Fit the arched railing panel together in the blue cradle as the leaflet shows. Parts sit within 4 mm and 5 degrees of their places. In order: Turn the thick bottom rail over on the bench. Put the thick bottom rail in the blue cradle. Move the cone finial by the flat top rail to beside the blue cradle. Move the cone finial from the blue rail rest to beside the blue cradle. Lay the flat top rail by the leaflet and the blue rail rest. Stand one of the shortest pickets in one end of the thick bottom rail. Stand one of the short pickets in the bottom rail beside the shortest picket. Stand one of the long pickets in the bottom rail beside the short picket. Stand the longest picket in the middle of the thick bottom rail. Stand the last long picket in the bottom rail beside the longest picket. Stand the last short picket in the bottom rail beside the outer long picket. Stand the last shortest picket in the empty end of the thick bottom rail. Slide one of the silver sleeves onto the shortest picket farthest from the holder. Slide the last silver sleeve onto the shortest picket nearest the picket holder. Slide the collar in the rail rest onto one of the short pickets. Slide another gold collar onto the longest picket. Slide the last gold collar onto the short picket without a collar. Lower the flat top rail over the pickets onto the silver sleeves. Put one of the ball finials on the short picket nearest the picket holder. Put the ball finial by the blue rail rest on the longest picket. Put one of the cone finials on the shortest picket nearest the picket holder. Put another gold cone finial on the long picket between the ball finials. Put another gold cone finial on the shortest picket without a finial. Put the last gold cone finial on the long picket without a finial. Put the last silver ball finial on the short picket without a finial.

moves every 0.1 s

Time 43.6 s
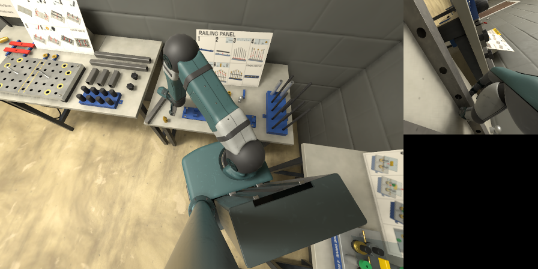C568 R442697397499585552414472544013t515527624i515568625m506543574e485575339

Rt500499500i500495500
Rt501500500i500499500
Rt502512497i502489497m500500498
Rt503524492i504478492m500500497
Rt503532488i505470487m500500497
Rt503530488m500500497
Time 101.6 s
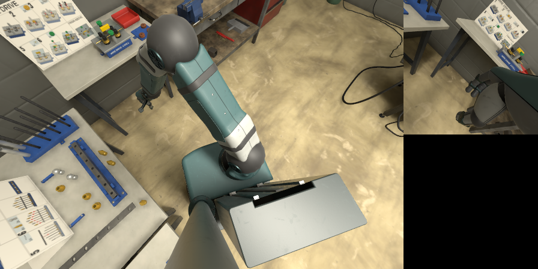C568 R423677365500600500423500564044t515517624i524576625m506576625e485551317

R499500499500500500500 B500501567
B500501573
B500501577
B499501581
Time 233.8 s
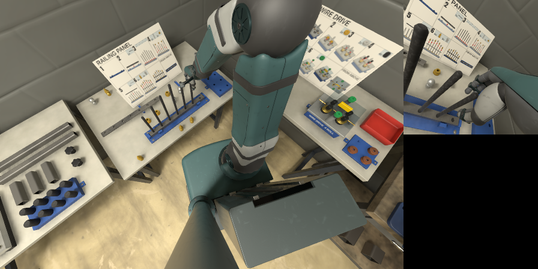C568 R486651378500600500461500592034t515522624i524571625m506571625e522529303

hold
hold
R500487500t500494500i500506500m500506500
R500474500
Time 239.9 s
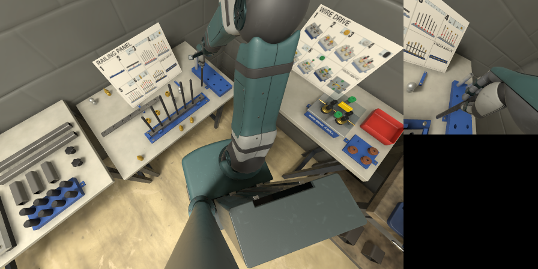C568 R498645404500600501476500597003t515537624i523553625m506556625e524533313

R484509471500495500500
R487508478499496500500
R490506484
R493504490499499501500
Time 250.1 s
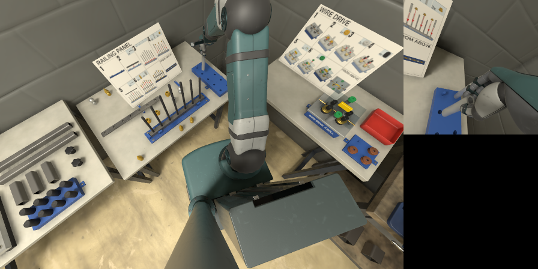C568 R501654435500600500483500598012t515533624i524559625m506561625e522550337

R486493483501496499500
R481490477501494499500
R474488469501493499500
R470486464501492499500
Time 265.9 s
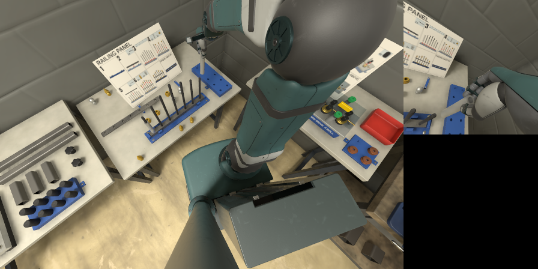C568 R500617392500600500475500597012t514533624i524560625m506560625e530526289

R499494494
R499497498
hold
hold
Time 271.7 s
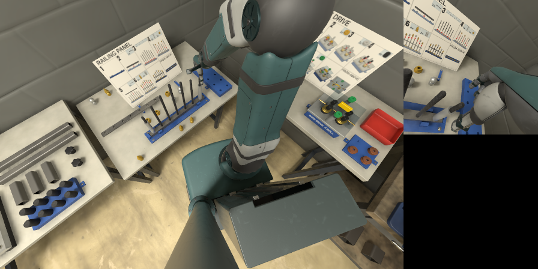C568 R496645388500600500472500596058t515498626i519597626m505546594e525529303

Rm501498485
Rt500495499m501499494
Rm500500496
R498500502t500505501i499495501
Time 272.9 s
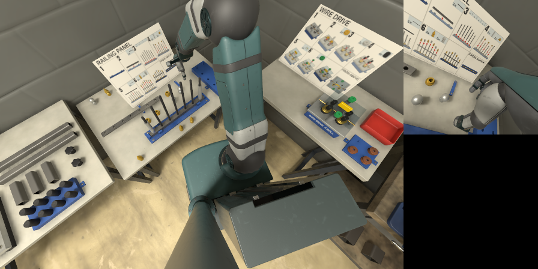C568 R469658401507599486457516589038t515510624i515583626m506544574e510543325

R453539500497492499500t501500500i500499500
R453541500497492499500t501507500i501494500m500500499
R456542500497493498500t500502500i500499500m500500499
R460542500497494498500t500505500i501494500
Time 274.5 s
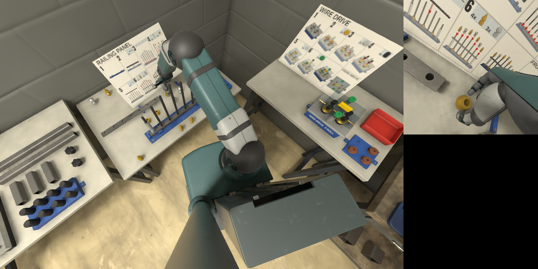C568 R442696401514597480445524580024t515519624i516574625m506544574e489574341

Rt500504500i500495500
Rt500504500i500495500
Rt499504500i499495500
Rt499504500i499495500
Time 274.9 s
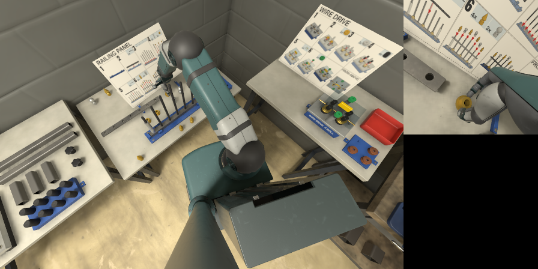C568 R442696401514597480444524580016t515525624i515567626m506544574e489574341

Rt500505500i500495500
Rt500505500i500494500
Rt500499500i501494500
Rt500503499i500497499
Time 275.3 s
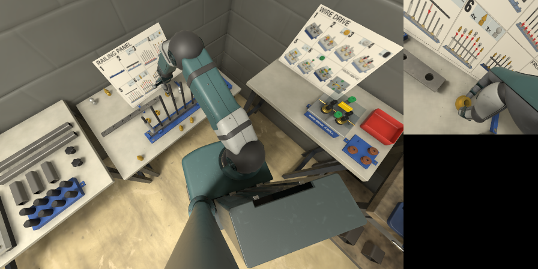C568 R442696401514597481444524580012t515527625i515564626m506544574e489574341

Rt501508498i501494498m500500498
Rt501513497i501492497m500500497
R500499499t501514497i501491497
R500490500i502489497m500500497
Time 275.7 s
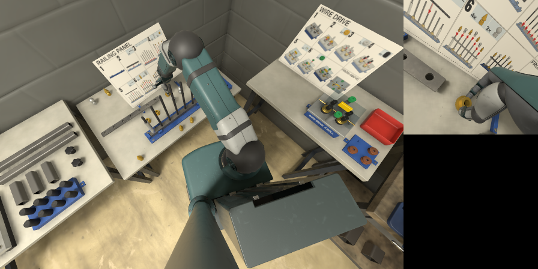C568 R442696401514597480445524580010t515528624i515563626m506544572e489574341

R499480498m500500497
R496471492500498500500m500500497
R492466483500496500500
R488460474500494499500m500500497
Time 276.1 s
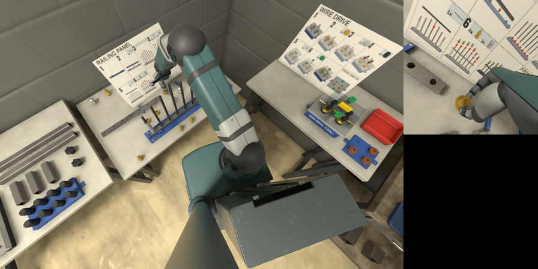C568 R441686398514597481442524578009t515529624i516562626m506544569e490566337

R485456468500493499500
R484454466500493500500
R483454465500493500500t502511497m500500497
R483454464499493499500
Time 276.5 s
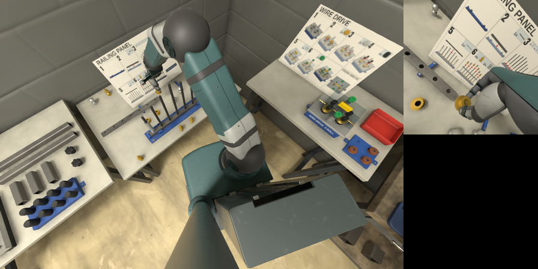C568 R435668385516597483435523572009t515529624i516562626m506544566e492552325

R482454463499493499500
R482454463499493500500m500501498
R482454463499493500500
R482455463499492500500
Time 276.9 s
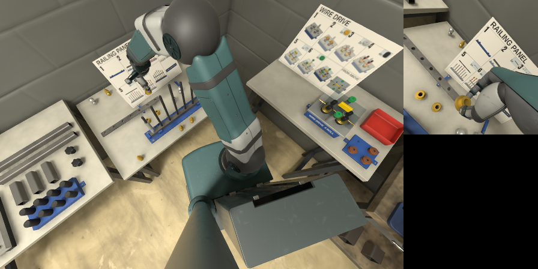C568 R429649370518597485428523565009t515529624i516562626m506545563e496542313

R481455463499492500500
R481455463499493500500
R482455464499493500500
R485462469499494500500
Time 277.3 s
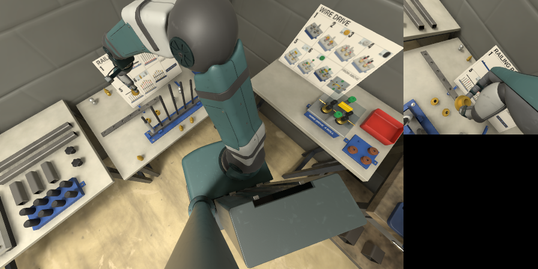C568 R422631356519597486422524557009t515529624i516562626m507545563e501535302

R488471476499496500500
R492484486499498500500
hold
hold
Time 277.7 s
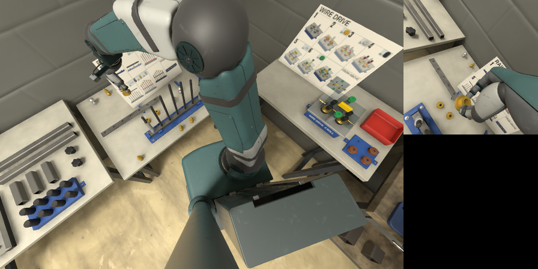C568 R419623350520597487419524554009t515529624i516562626m507545563e502533298

hold
hold
B500500495
B500500486
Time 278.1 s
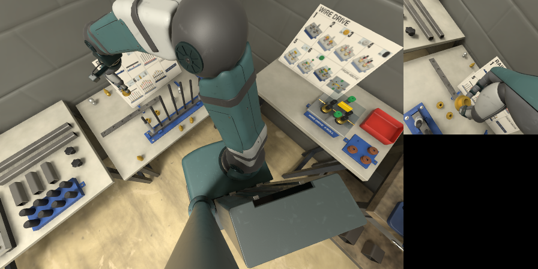C568 R419624349520597486419524554009t515529624i516562626m507545563e502533298

Rt503510497 B500500475
R501499501 B500500464
R501499501 B500500454
B500500445
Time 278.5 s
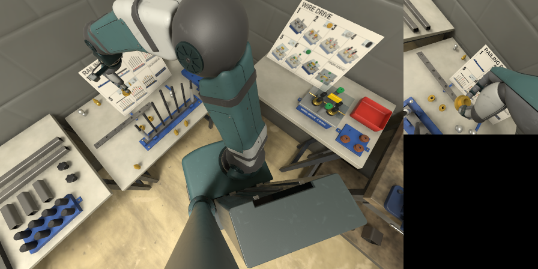C568 R419623350520597486419524554010t516529624i516562626m507545563e502533298

R501500501 B500500438
B500500431
B500500425
B500500420
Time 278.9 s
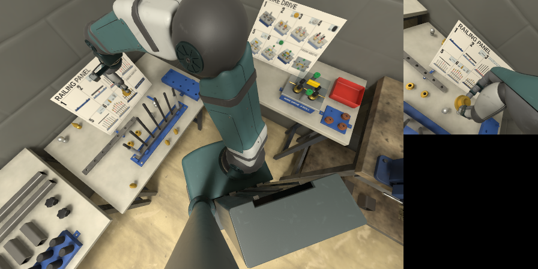C568 R419624350520597486420524554010t517529624i516562626m507545563e501533298

B500500417
B500500415
B500500415
B500500415
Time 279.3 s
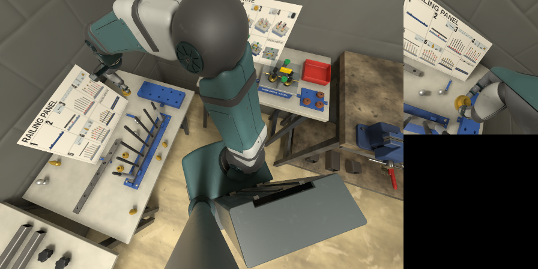C568 R419624350520597486420524554010t517529624i516562626m507545563e501533297

R501499501500500500500 B500500416
Rt500510498 B500500419
B500500425
R500500499 B500500431
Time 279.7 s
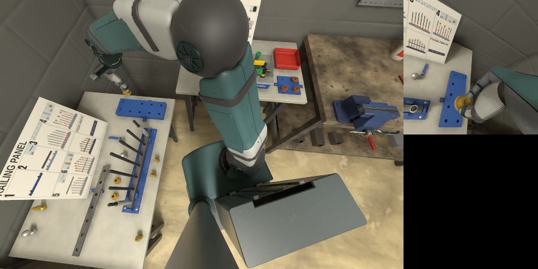C568 R419623350520597486420524554010t516529624i516562626m507545563e501533298

B500500438
B500500446
B500500455
R500499500 B500500464
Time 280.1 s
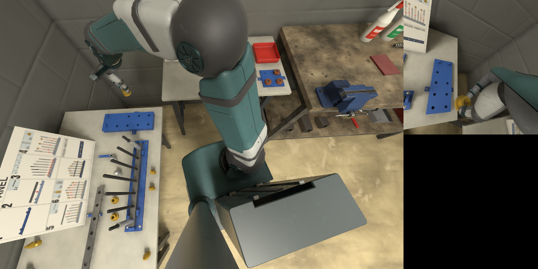C568 R419624350520597486420524554010t515529624i516562626m507545563e502533298

B500500474
R500500499 B500500485
R499500499 B499500495
B492500500
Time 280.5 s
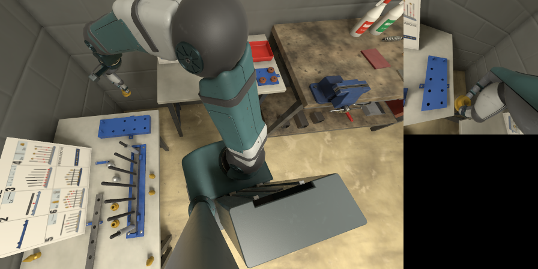C568 R419624349520597486419524554010t515529624i516562626m507545563e502533298

B481500501
B468500501
B457500501
B447500501
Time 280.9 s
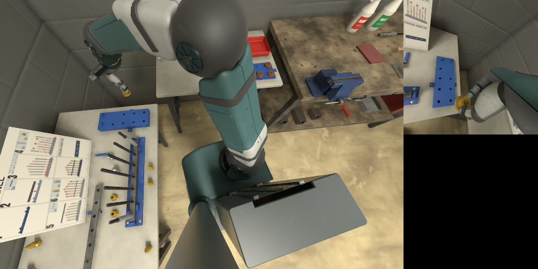C568 R419624349520597486420524554010t515529624i516562626m507545563e502533298

R501499499 B440500501
B435500501
B431500501
B430500501
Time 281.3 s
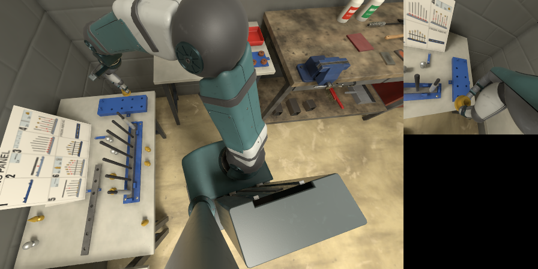C568 R419624349520597486419524554010t515529624i516562626m507545563e501533302

B431500501
B435500501
B440500501
B448500501
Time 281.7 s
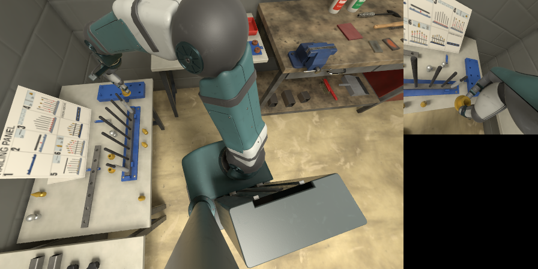C568 R419623350520597486419524554010t515529624i516562626m507545563e501533301

B457500501
B468500500
B480500500
B492500501
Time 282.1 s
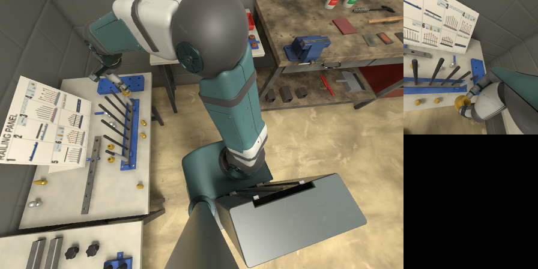C568 R419623350520597487419524554010t515529624i516562626m507545563e502533299

B499500511
B501500527
R499500499500499500500 B500500545
R499499497 B500500559
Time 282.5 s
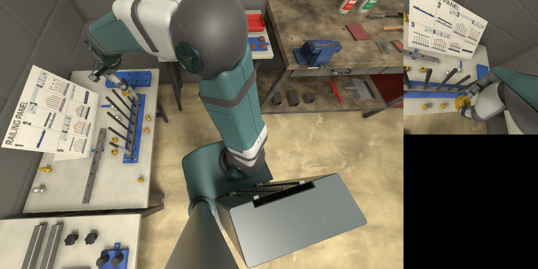C568 R418624349520597487419524554010t515529624i516562626m507545563e503533299

B500500567
B500500569
B500500566
B500500557
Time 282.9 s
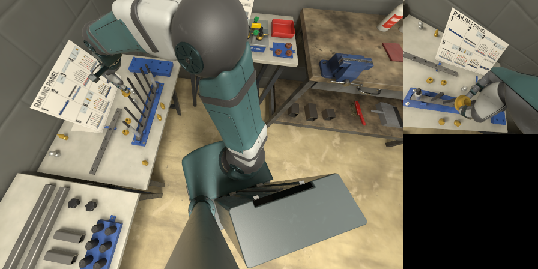C568 R418623349520597487419524554010t515529624i516562626m507545563e502533298

B500500542
B500500524
R501500501
R501500501
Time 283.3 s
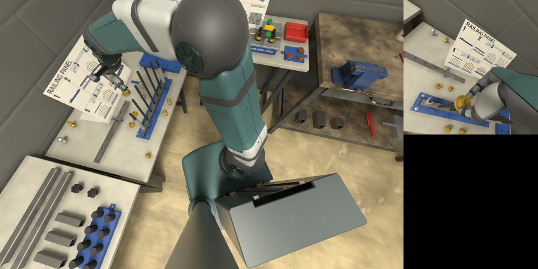C568 R419624349520597487419524554010t515529624i516562626m507545563e502533298

hold
R500499500t502510497i501489496
hold
hold
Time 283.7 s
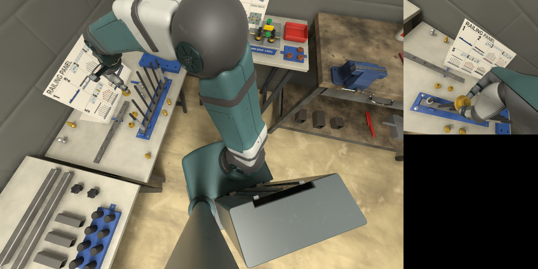C568 R419623350520597487419524554010t516528624i515561625m507545563e502533298

hold
hold
R500508503502501504500
R501516507505501507500
R501520509506501508500
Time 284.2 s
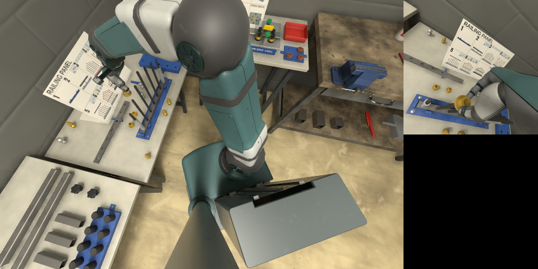C568 R418627351516598490419519555010t516528624i515561625m507545563e503533298

R500518509505502508500
R500512506503502505500
hold
R501500501501500501500
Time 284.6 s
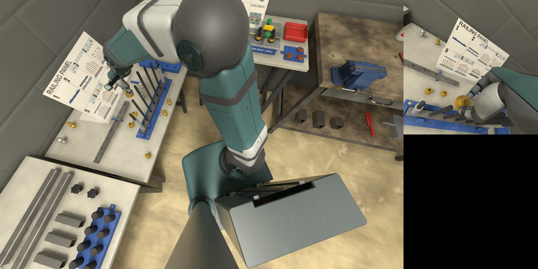C568 R418632353508599494419510557010t516528624i515561625m507545563e502533299

hold
hold
R500503495500496497500
R500507489500493495500
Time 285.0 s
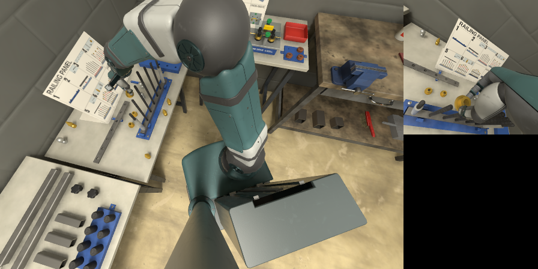C568 R418632353509599495418510556010t516528624i515561625m507545563e502533299

R500510488500493495500
R501512491500494496500
R501513495
R500512498
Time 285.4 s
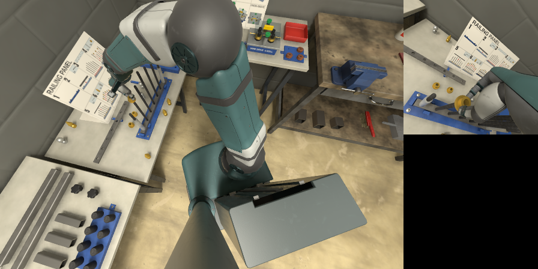C568 R419637349515599496414515549010t516528624i515561625m507545563e500534299

R500509500498503501500
R501505501497507502500
R502502502496512505500
R502501502495515506500
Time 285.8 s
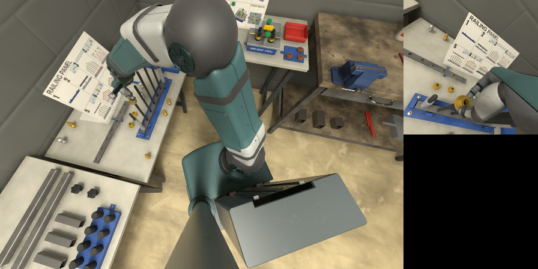C568 R419640350511599491418514556010t516528624i515561625m507545563e500535300

R503502501494516507500
R502502501494517507500
R503502501494517508500
R503502502495517509500
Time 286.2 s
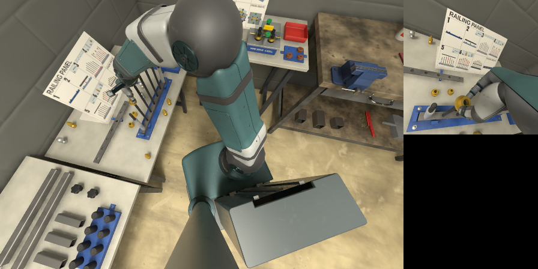C568 R419641350500598483431513571010t516528624i515561625m507545563e501534300

R504503502495516509500
R504504501495516509500
R504504500495516510500t500511497
R504504500496515511500
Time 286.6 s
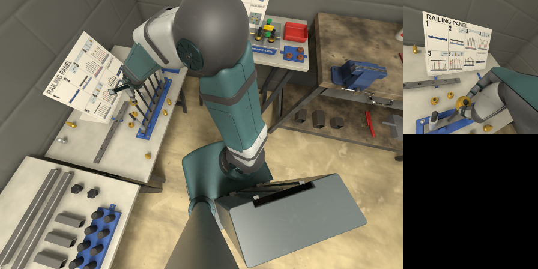C568 R420642350480595477449510586010t516528624i515561625m507545563e503533300

R504504500497514512500
R504505500497514513500
R504505500497514514500
R504506500497513515500
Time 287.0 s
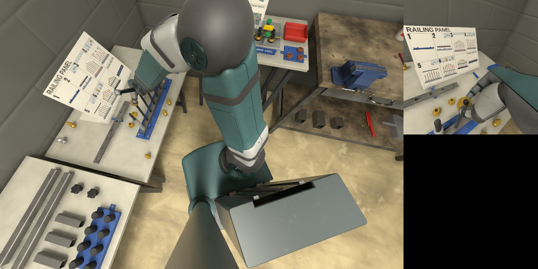C568 R420644350459589478466507594010t515529624i515562625m507545563e504533299

R504506499498512515500
R503506499498511516500
R503507499499510516500
R503508499499509517500
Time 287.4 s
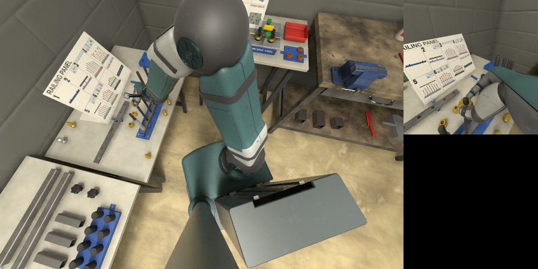C568 R421646350437576484480504598009t515529624i515561625m507545563e502534301

R503508499499508517500
R503507499499507518500
R503507499500506518500
R503508499500505517500
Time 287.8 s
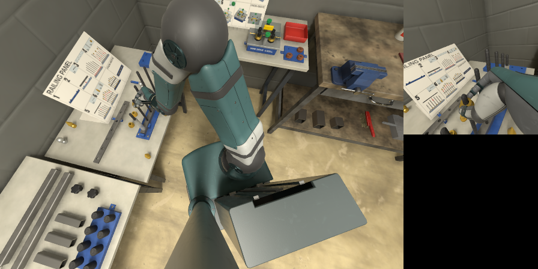C568 R421648349421561490489502599009t515529624i515561625m507545563e496538305

R502510499500504515500
R501513499500503512500
R500523500500502507500
R500534500
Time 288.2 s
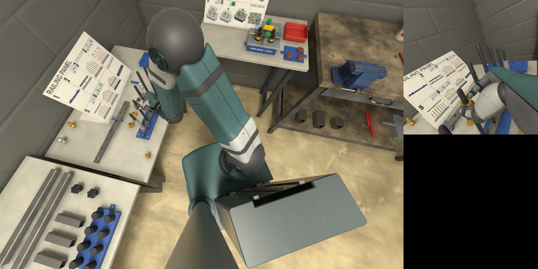C568 R421653349410544495494500600009t515529624i515561625m507545563e487547312

R500542501
R500546500
R500547500
R500546500
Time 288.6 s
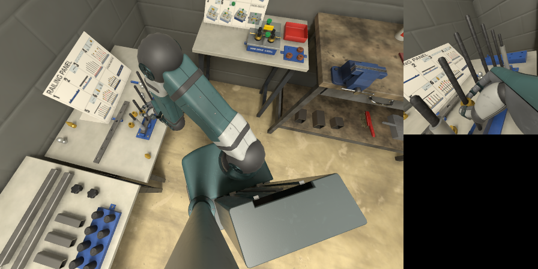C568 R421671349410544495494500600009t515529624i515561625m507545563e476563320

R500542501
R500536501
R500526500
R501517500500500500500
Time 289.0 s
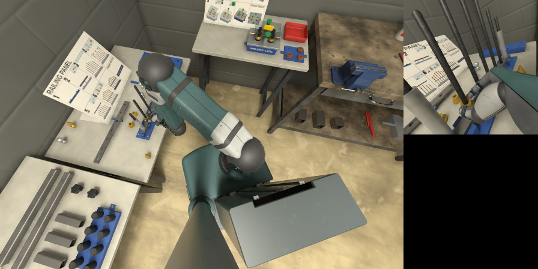C568 R421686349410544495494500600009t515529624i515561625m507545563e469578325

R501508500
R501503500
hold
hold
